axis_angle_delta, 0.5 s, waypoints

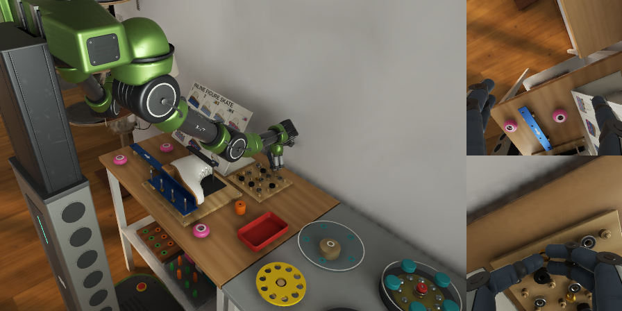R 718 -142 30, -1 0 -100, -40 -92 0, 2, tips 0 -10 129, 12 10 130, -12 9 130. L 534 539 223, 0 -1 -100, 82 -57 0, 126, tips 0 75 145, 12 -74 147, -12 -74 147. Base. Camera -333 -908 960, 60 57 -56, 71 -71 3

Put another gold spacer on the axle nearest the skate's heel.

right position: -1.3 0.3 9.6; rotation: 0.01 -0.14 0.99 0.5; gripper: 0.0; thumb: 0.0 0.3 -0.2; index: 0.0 -0.1 -0.1; middle: 0.0 -0.1 -0.1
left position: 0.0 0.0 0.0
base: 0.0 0.0 0.0
